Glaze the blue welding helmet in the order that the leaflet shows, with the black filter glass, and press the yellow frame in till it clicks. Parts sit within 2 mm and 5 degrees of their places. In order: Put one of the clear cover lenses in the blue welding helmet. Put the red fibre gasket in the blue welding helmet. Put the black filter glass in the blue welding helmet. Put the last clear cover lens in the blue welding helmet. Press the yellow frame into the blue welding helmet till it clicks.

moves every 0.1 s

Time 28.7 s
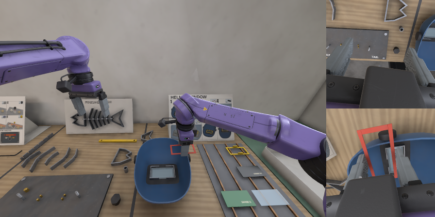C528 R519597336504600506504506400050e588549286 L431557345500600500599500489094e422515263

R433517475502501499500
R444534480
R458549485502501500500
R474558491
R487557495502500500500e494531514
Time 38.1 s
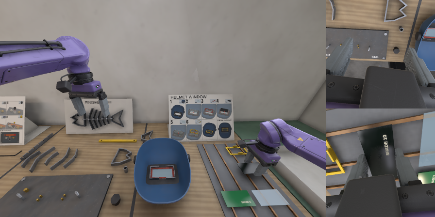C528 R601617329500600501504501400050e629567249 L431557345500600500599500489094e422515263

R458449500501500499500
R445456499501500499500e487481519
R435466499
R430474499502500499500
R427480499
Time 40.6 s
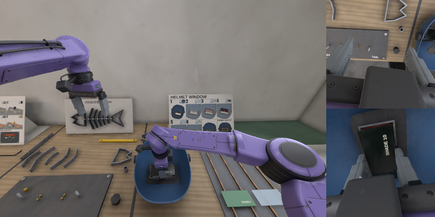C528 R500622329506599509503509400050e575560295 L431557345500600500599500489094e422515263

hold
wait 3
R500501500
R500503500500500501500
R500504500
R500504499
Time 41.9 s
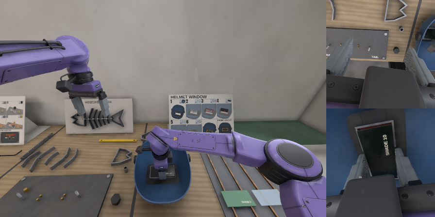C528 R499624328505600506503506400050e575561295 L431557345500600500599500489094e422515263

R500506500493500503500
R500506501494500504500
R501506501497500505500
R501505500
R501504500
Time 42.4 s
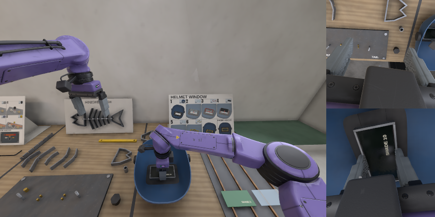C528 R500626329500600500503500400050e576564296 L431557345500600500599500489094e422515263

hold
hold
hold
hold
R500500500500500501515
R500500500500500500506
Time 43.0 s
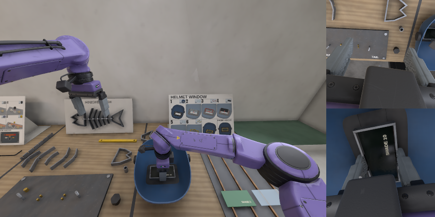C528 R500627329499600501503501400065e577565296 L431557345500600500599500489094e422515263

hold
hold
hold
hold
R500487500
R501474499500500501514
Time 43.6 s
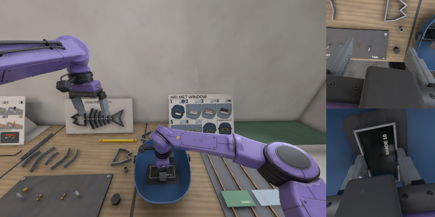C528 R500625329500600501503501400057e577564296 L431557345500600500599500489094e422515263

R506455498
R514443496
R527440493499500500500
R539443490
R552453487
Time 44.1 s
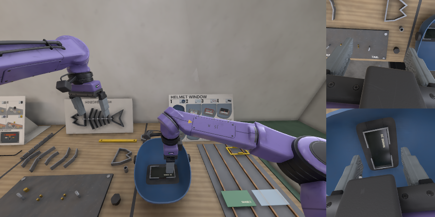C528 R508604327499600501503501400070e583554291 L431557345500600500599500489094e422515263

R561462485
R568473483
R572482482
R574490481
R574495481e554508457
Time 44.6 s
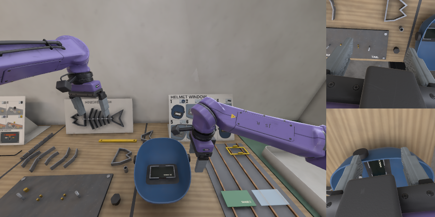C528 R535595320499600501503501400070e604550277 L431557345500600500599500489094e422515263

R574498481e551512454
R575501481
R575503481
R575505481
R574507481
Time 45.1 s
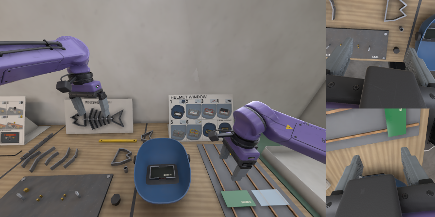C528 R564596313499600501503501400070e622556258 L431557345500600500599500489094e422515263

R574510481
R573514481
R572518481
R569526483
R563535484499500498500
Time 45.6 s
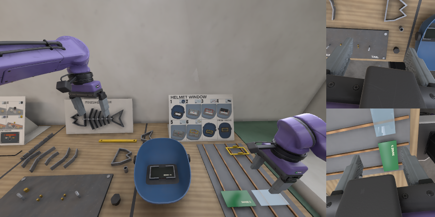C528 R592602306498600501503501400070e632568238 L431557345500600500599500489094e422515263

R548543488
R531547492
R516540495
R507528497
R502515499
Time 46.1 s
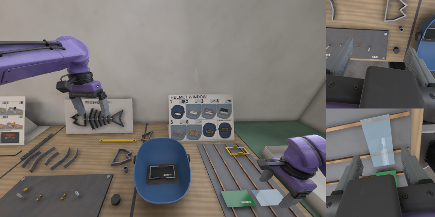C528 R602617304500600500503500400070e634578228 L431557345500600500599500489094e422515263

hold
R500503500
hold
hold
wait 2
R502506500
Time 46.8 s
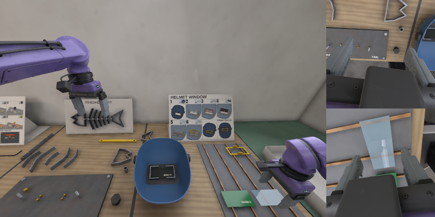C528 R602618304500600500503500400070e634578228 L431557345500600500599500489094e422515263

R504512500
R505517500
R504518500
R502516500
R501512500
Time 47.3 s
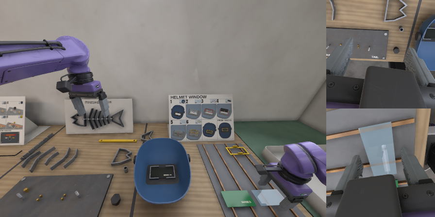C528 R603624304500600499503499400070e634580227 L431557345500600500599500489094e422515263

R500508500
hold
hold
R500501500
hold
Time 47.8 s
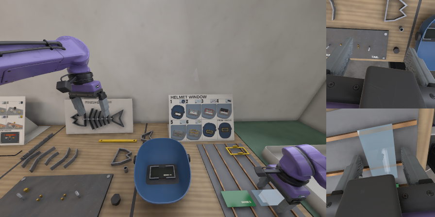C528 R603626304500600500503500400070e634581227 L431557345500600500599500489094e422515263

R500500500500500500475
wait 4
R500500500500500500494
hold
hold
R500489500
R498476500
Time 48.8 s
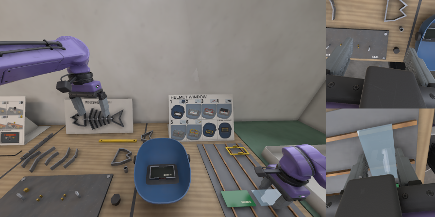C528 R603625304500600500503500400050e634580227 L431557345500600500599500489094e422515263

R489460503501500500500
R478451505
R464451508501500499500
R452456512
R442465514501500499500e489464540
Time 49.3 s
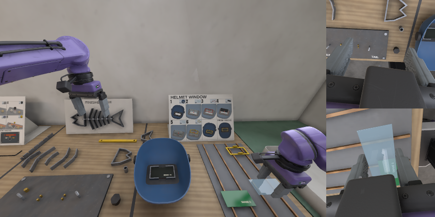C528 R594608306501600501503501400050e633572234 L431557345500600500599500489094e422515263

R436473515e485466544
R432480515502500500500e481470547
R430484516
R429488516
R429491517502500501500
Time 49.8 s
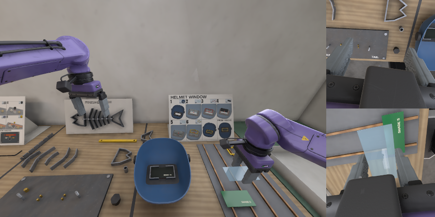C528 R569600312503600502503502400050e626559252 L431557345500600500599500489094e422515263

R429493516502499500500
R428495516
R428496516502500500500
R428497517502500500500
R428499517502500500500
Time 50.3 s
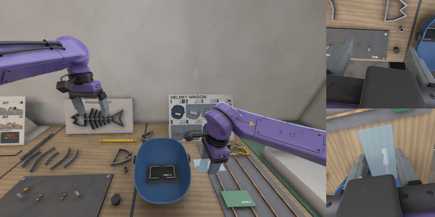C528 R541597319504600504503504400050e610550272 L431557345500600500599500489094e422515263

R428499517
R428500517502500500500
R429502517
R432510516503500500500
R437520515e445511527
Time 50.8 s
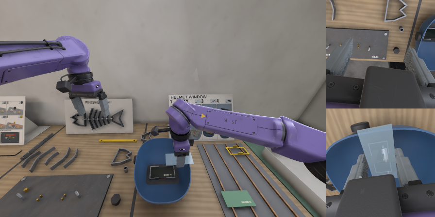C528 R514597325505600506503506400050e586547286 L431557345500600500599500489094e422515263

R450538512
R465552509502500500500
R480558506
R491555503502500500500
R497542501
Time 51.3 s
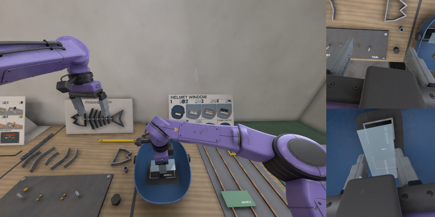C528 R500615329506600508503508400050e575556293 L431557345500600500599500489094e422515263

R499528500
R500515500
R500508501
hold
hold
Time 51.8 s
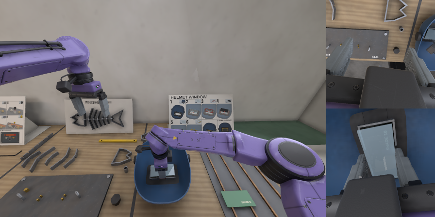C528 R500622329506599509503509400050e575560295 L431557345500600500599500489094e422515263

hold
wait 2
R501502499
R501503499
R501504499
R500504499
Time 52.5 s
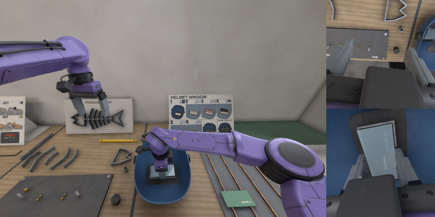C528 R500623329506599509503509400050e575560295 L431557345500600500599500489094e422515263

R499503499
R498503498
R498502498497500500500
R499503499495500500500
R500504500493500502500
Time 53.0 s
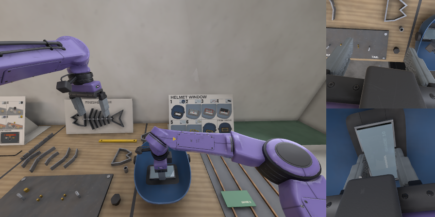C528 R499625328506600506503505400050e574561295 L431557345500600500599500489094e422515263

R500505500493500503500
R500505500494500504500
R500504500496500504500
hold
R501501500500500502500
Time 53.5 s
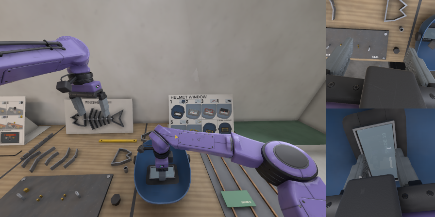C528 R499626328501600499503499400050e575564296 L431557345500600500599500489094e422515263

hold
R501500500500500501500
hold
hold
R500500500500500500514
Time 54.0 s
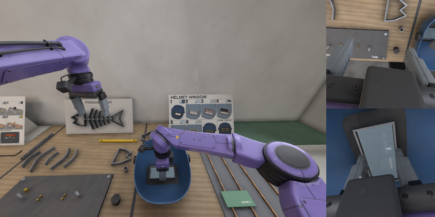C528 R499626328500600499503499400050e576564296 L431557345500600500599500489094e422515263

R500500500500500500506
hold
hold
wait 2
R500488500
R501474500500500500514
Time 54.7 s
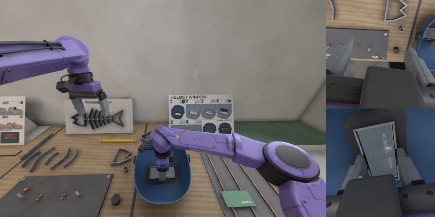C528 R499625328500600499503499400056e576564296 L431557345500600500599500489094e422515263

R507455502
R515442504
R529439508
R542443512
R555454516
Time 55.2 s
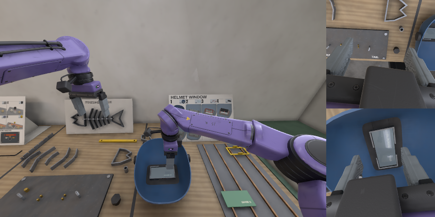C528 R509604331500600500503500400070e581554291 L431557345500600500599500489094e422515263

R563464518500500500500
R569476520
R572483520
R574491521
R575495521
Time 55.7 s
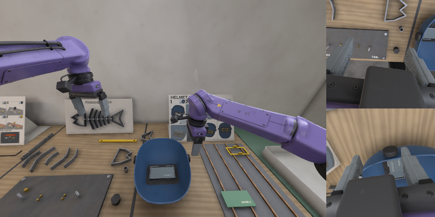C528 R536595339499600500503500400070e595549283 L431557345500600500599500489094e422515263

R575499522
R575501522
R575503522
R575505521
R575507521
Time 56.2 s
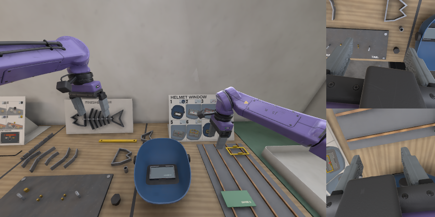C528 R565596348499600500503500400070e606551276 L431557345500600500599500489094e422515263

R575509521e515511492
R574513521
R573517521
R570525520
R564533518
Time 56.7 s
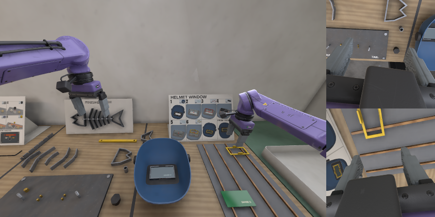C528 R593602356499600499503499400070e610555274 L431557345500600500599500489094e422515263

R548542513
R531547509
R516540504
R507528502
hold
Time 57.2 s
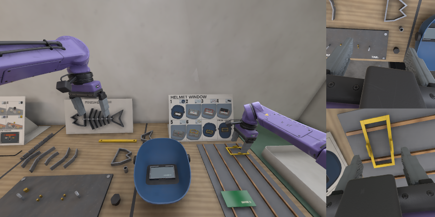C528 R604617359500600499503499400070e612562275 L431557345500600500599500489094e422515263

R500507500
hold
hold
hold
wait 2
R502506500
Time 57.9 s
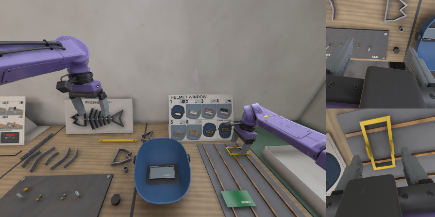C528 R604618359500600500503500400070e613563275 L431557345500600500599500489094e422515263

R504512500
R504516500
R504517500
R502514500
R501511500
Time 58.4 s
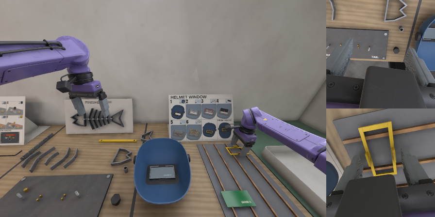C528 R605623359500600500503500400070e613565275 L431557345500600500599500489094e422515263

R500507500
R500504500
R500502500
hold
R500500500500500500460
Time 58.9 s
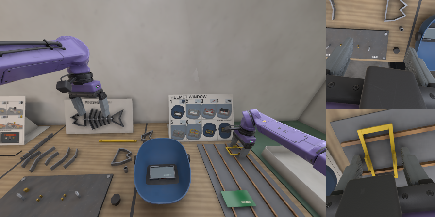C528 R605625359500600500503500400070e613566275 L431557345500600500599500489094e422515263

R500500500500500500460
R500500500500500500460
R500500500500500500490
R500500500500500500490
R500499500500500500490
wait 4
R499489499
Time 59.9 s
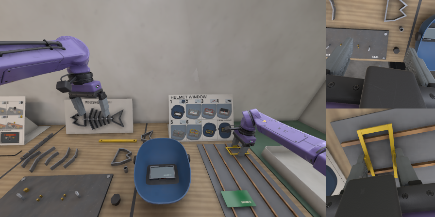C528 R605625359500600500503500400050e613566276 L431557345500600500599500489094e422515263

R497476499
R489460496501500500500
R477451493
R462451489501500499500
R450457485
